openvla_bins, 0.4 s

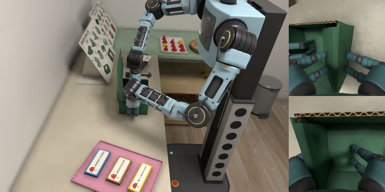R -56 -33 1347, -5 76 65, -1 65 -76, 65, tips 18 -41 125, 19 41 126, -19 41 126, -19 -41 126. L -57 52 1193, -4 38 92, -3 92 -38, 37, tips 19 25 110, 19 -28 112, -19 -25 110, -19 25 109. Base. Camera 1558, 5 -80 -60

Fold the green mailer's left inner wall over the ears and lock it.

128 128 128 128 128 128 155 128 128 128 128 128 128 128 128 128 128 128 128 128 144 136 69 125 126 63 128 126 127 128 137 126 128 133 126 128 124 126 128 128 128
